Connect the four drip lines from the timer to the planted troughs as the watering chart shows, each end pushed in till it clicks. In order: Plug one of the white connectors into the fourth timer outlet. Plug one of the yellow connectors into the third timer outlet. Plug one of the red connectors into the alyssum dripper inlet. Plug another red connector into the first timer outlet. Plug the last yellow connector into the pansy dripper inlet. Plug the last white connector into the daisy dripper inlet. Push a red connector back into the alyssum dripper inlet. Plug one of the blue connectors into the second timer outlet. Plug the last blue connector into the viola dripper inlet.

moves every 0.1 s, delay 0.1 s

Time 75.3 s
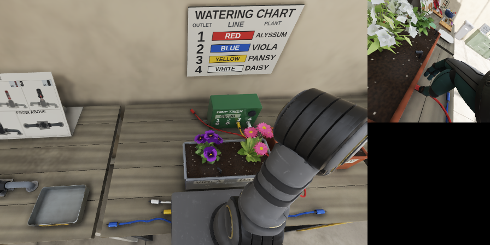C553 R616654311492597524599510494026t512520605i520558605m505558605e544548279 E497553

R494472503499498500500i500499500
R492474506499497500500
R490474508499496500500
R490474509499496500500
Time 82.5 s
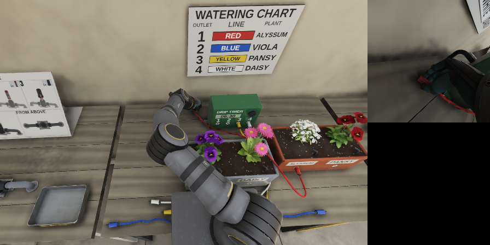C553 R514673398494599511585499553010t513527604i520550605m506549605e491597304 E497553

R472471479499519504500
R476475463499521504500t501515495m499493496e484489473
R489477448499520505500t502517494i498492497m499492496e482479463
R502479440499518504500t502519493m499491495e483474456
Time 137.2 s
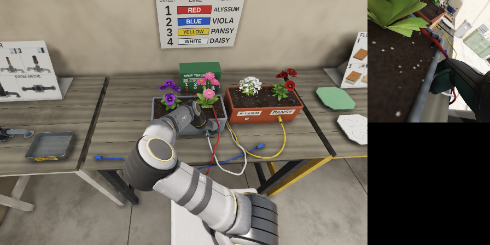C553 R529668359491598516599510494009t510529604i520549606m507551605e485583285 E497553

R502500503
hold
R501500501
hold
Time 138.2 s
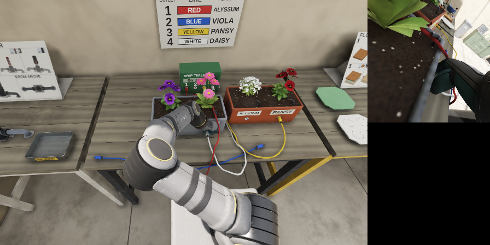C553 R529668360491598516599510494009t510529604i519549606m507551605e485583286 E497553

hold
hold
R500500502
R500500503
hold
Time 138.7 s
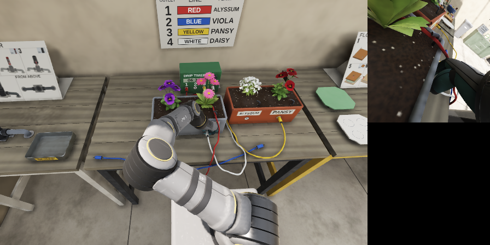C553 R529668360491598516599510494009t510529604i519549606m507551605e485583285 E497553

R499502502
R499502501
R500501502
R500501502
R500501503
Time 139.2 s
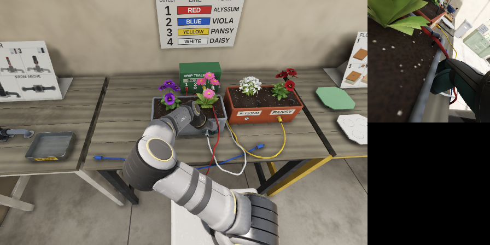C553 R529668360491598516599510494009t510529604i519549606m507551605e485583285 E497553

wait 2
R499502501
R499501501
R499501502
R499500503
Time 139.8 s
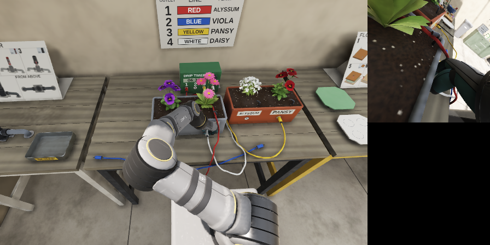C553 R528668359491598516599510494009t510529604i519549606m507551605e485583285 E497553

hold
R499500504
R498501503
R497501502
R499501502
hold
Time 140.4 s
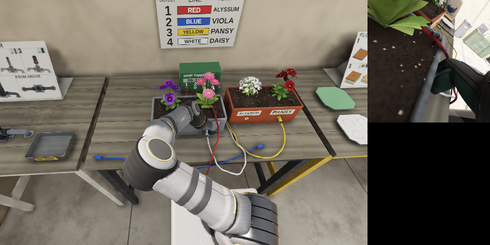C553 R528668360491598516599510494009t510529604i519549606m507551605e484583285 E497553

hold
R500500503
hold
R499500502
R497500500
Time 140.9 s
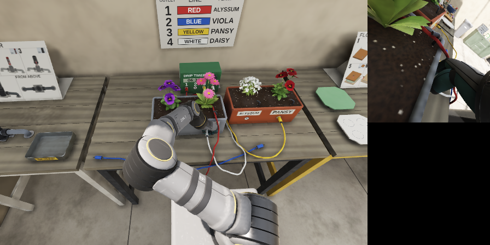C553 R528668360491598516599510494009t510529604i519549606m507551605e485583285 E497553

R496500501
R496500500
R498500500
R501500501
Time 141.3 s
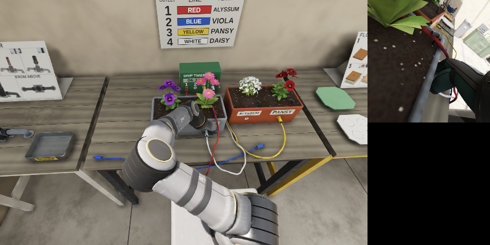C553 R528668359491598516599510494009t512529604i520550606m507551605e484583285 E497553

R501500502
hold
R500500503
hold
R499499503
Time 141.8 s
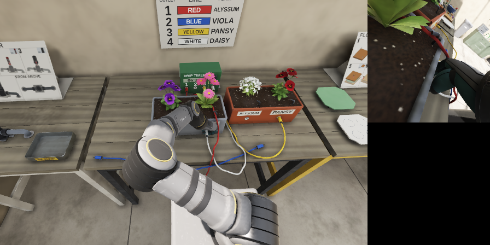C553 R528668359491598516599510494009t511529604i520550606m507551605e485583285 E497553

R498498502
R498498501
R499498501
R500498500
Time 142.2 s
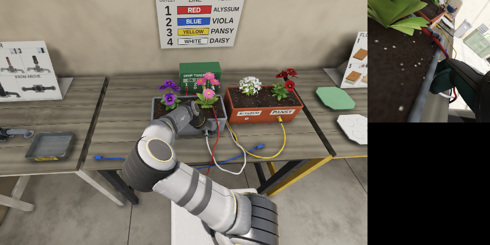C553 R528668359491598516599510494009t512529604i520550606m507551605e485583285 E497553

R500499500
R500500501
R500500502
hold
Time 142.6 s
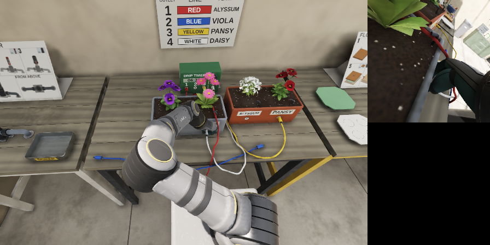C553 R528668359491598516599511494009t512529604i520550606m507551605e485583284 E497553

R500500503
R500499503
R500498502
R501497501
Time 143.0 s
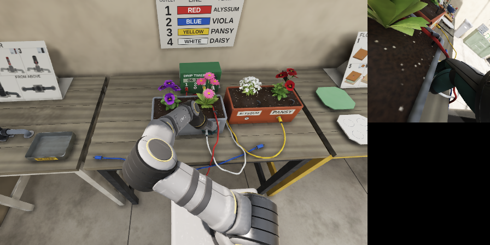C553 R528668359491598516599511494009t512529604i520550606m507551605e485583285 E497553

hold
R502498500
R502498499
R502499500
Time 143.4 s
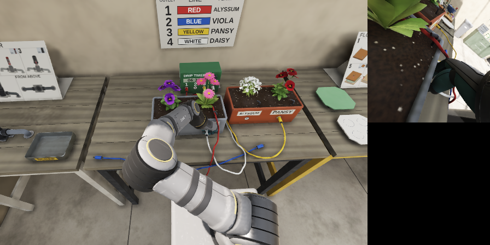C553 R528667359490598516599511494009t512529604i520550606m507551605e485582284 E497553

R501500501
R501500502
hold
R501499503
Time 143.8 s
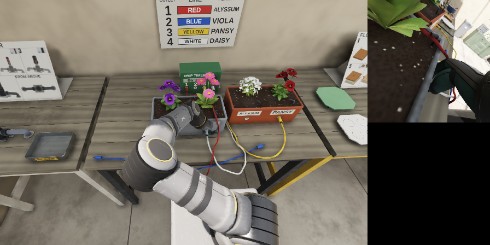C553 R528667359491598516599511494009t511529604i520550606m507551605e485582285 E497553

hold
R502498503
R503498502
R504499501
R502499501
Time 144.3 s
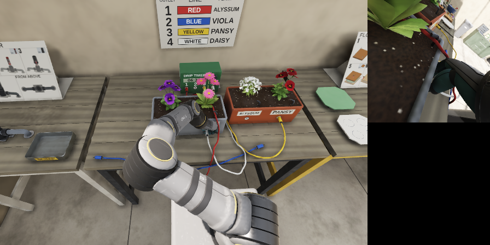C553 R529667359490598516599511494009t511529604i520550606m507551605e485582285 E497553

R500500501
R500500502
hold
R500499503
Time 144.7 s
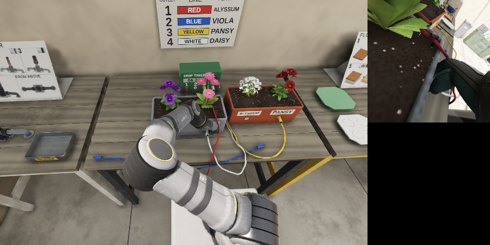C553 R529667359491598516599510494009t511529604i520549606m507551605e485582285 E497553

R501499503
R503499502
R502500501
R501500501
R500500502
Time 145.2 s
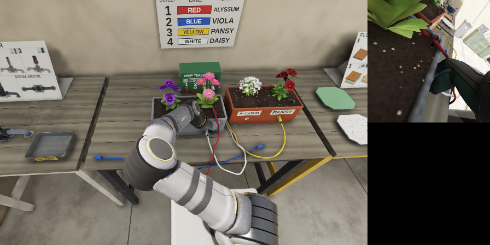C553 R529667359491598516599511494009t510529604i520549606m507551605e485582285 E497553

hold
R501500503
hold
R503500502
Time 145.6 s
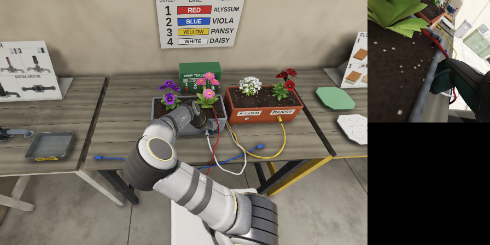C553 R529668360491598516599510494009t510529604i519549606m507551605e485582285 E497553

R501501501
hold
R500500502
R501500503
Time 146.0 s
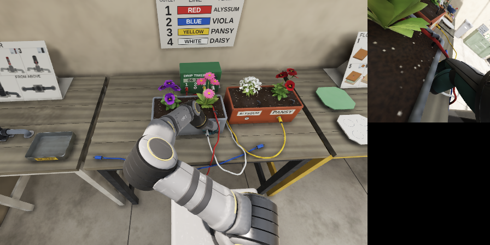C553 R529668359491598516599510494009t510529604i520549606m507551605e485583285 E497553

hold
hold
R502501502
hold
R501501502
